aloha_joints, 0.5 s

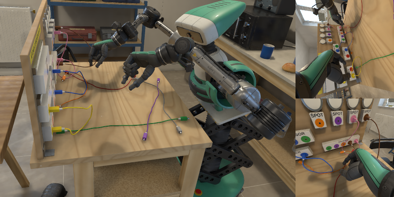R joints 145 45 -107 113 68 -71 125, 632 -96 99, 38 45 -81, 77 -64 0, 7, tips 15 31 124, 16 63 126, 6 44 74, -10 41 66, -21 39 59. L joints 146 80 -89 118 98 -65 -41, 550 269 182, 66 25 -71, -35 94 0, 18, tips 14 -23 124, 15 -70 125, 7 -43 74, -10 -40 66, -21 -39 59. Torso joints 89. Base. Camera 715 1016 569, -26 -83 -50, -96 25 9
[2.545, 1.394, -1.552, 2.066, 1.712, -1.131, -0.720, 0.19, 0.014, -0.023, 0.124, 0.015, -0.070, 0.125, 0.007, -0.043, 0.074, -0.010, -0.040, 0.066, -0.021, -0.039, 0.059, 2.538, 0.786, -1.873, 1.965, 1.184, -1.234, 2.178, 0.07, 0.015, 0.031, 0.124, 0.016, 0.063, 0.126, 0.006, 0.044, 0.074, -0.010, 0.041, 0.066, -0.021, 0.039, 0.059, 0.089, 0.000, 0.000, 0.000]

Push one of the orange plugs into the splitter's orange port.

[2.543, 1.394, -1.554, 2.068, 1.708, -1.129, -0.716, 0.19, 0.015, -0.023, 0.124, 0.015, -0.070, 0.126, 0.006, -0.044, 0.074, -0.010, -0.040, 0.065, -0.021, -0.039, 0.059, 2.381, 0.809, -1.891, 1.794, 1.304, -0.852, 1.654, 0.08, 0.015, 0.031, 0.124, 0.015, 0.063, 0.125, 0.006, 0.044, 0.075, -0.010, 0.040, 0.066, -0.021, 0.039, 0.060, 0.090, 0.000, 0.000, 0.000]
